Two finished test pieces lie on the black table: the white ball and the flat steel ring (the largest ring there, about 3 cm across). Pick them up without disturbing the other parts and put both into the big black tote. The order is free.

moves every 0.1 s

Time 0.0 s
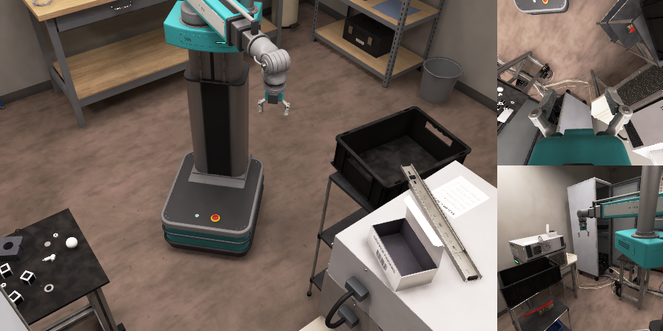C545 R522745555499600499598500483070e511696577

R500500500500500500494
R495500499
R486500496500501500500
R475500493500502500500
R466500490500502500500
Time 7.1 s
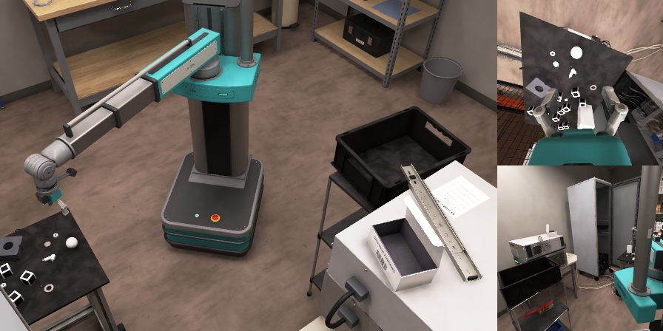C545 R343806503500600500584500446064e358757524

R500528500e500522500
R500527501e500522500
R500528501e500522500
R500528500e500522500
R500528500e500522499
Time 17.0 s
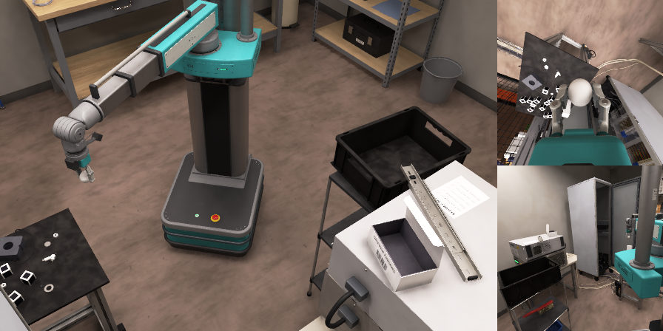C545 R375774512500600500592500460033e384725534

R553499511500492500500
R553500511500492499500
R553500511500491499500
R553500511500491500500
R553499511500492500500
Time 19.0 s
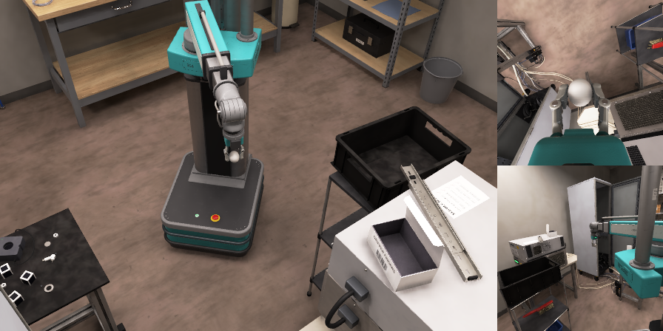C545 R493774535500600500597500522033e484725559

R553500510500491499500
R553500511500491499500
R553499510500492500500
R554500510500492500500
R554500510500492499500
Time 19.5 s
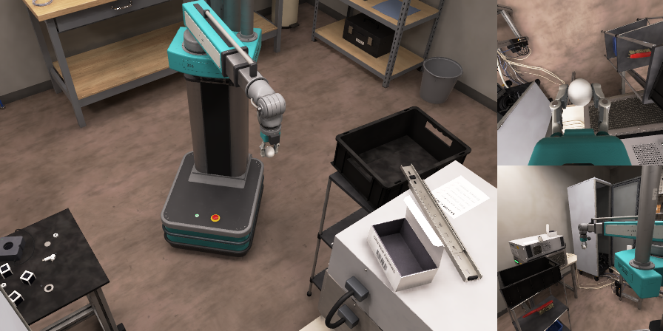C545 R522774541499600500593501538033e509725563

R553500510500492499500
R553499510500492499500
R554499510500492499500
R554500510501492500500
R553500510501491500500
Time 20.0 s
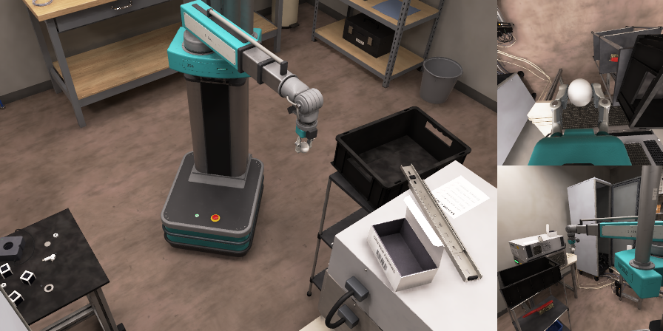C545 R552774546499600500586500552033e535725567

R553500510500491499500
R553499510500492499500
R553499510500492500500
R553500510500492500500
R553500511500492499500
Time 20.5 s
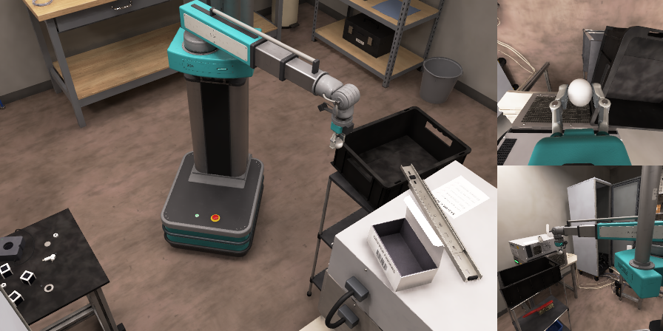C545 R581774552499600500576501565033e561725570

R554500511500492499500
R554500510500492499500
R553500510501491500500
R553500511501491500500
R553500511500492499500
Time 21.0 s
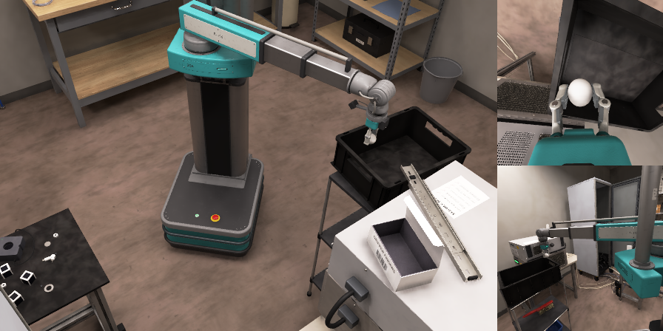C545 R611774558500600500565500576033e589725573

R553500510500492499500
R551500510500492500500
R545500509500493500500
R537500508500494499500
R527500506500496499500
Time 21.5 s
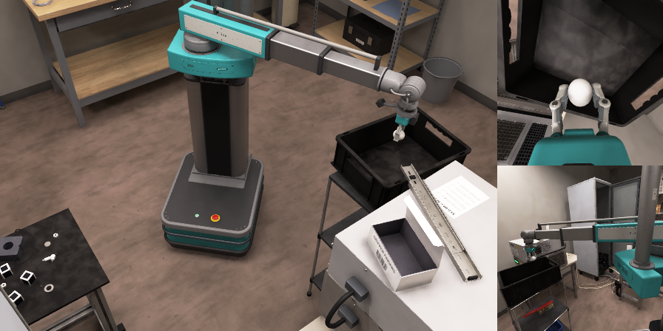C545 R636774563500600500554500584033e613725577

R519500503500497500500
R510500501
R503500501
hold
hold
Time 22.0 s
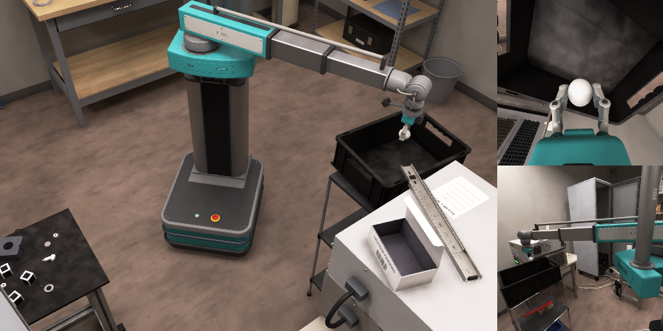C545 R639774563500600500553500585033e618725577

hold
R500503500e500503500
R500509500e500509500
R500515500e500515500
R500520500e500519500
R500524500e500521500
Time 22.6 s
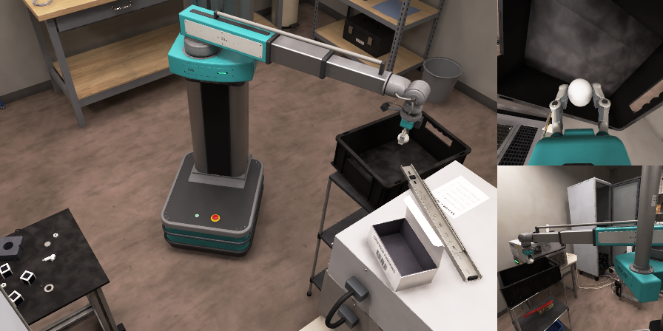C545 R639780563500600500553500585033e618731577

R500528500e500522500
R500528500e500522500
R500528500e500522500
R500528500e500522500
R500529500e500522500
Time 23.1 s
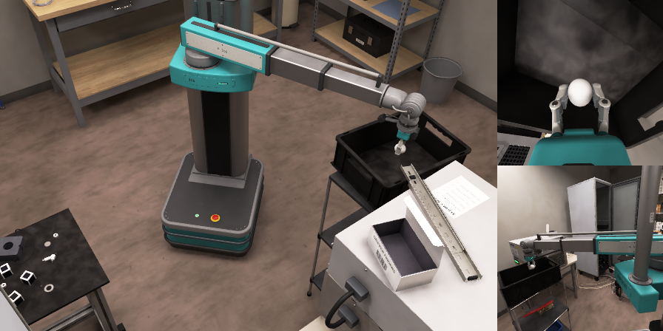C545 R639792563500600500553500585033e618744577

R500528500e500522500
R500528500e500522500
R500528500e500522500
R500528500e500522500
R500528500e500522500
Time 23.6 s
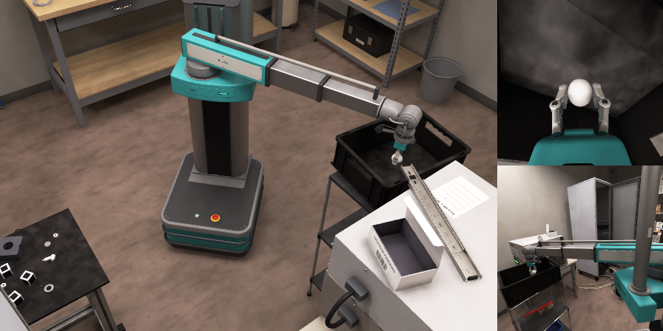C545 R639805563500600500553500585033e618756577

R500528500e500522500
R500528500e500522500
R500527500e500522500
R500523500e500522500
R500517500e500517500
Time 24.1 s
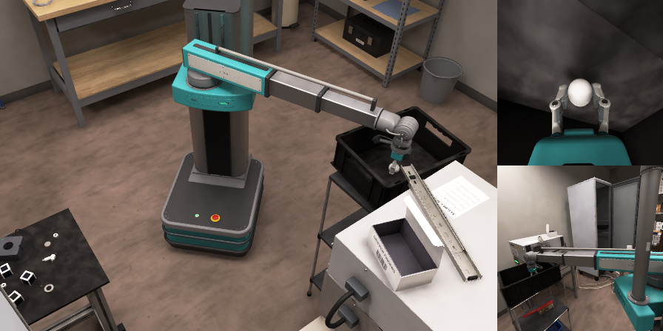C545 R639817563500600500553500585033e618769577

R500509500e500509500
hold
hold
hold
hold
R500499500500500500520
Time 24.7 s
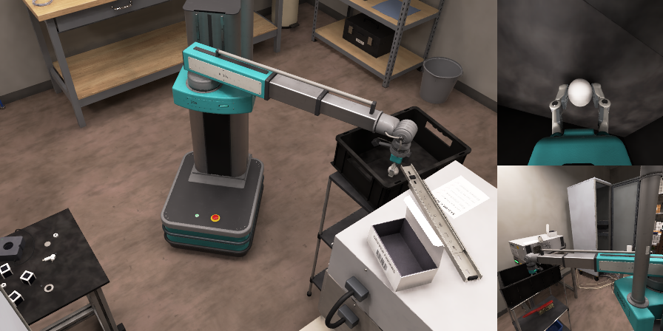C545 R639820563500600500553500585033e618771577

hold
hold
hold
hold
hold
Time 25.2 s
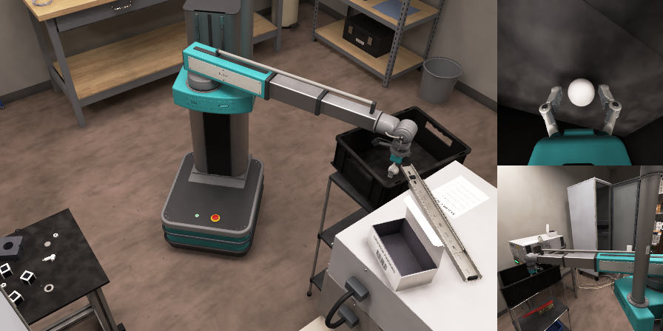C545 R639820563500600500553500585053e618771577

hold
hold
R499499500
R499494500e499494500
R500487500e500487500
R500480500e500482500
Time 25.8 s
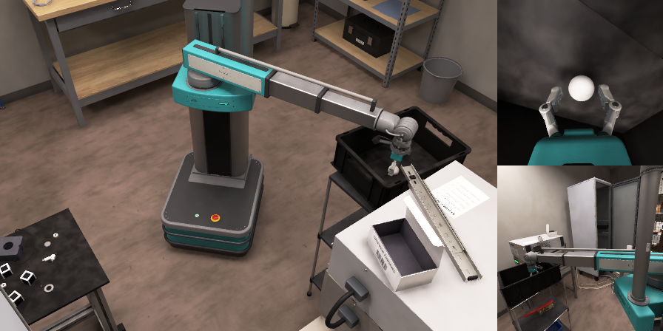C545 R639816563500600500553500585053e618768577

R500475500e500478500
R500471500e500478500
R500471500e500478500
R500471500e500478500
R500472500e500478500
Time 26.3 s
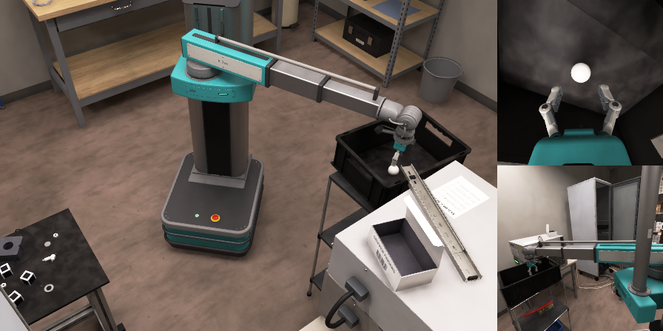C545 R639803563500600500553500585053e618756577

R500471500e500478500
R500471500e500478500
R500471500e500478500
R500472500e500478500
R500471500e500478500
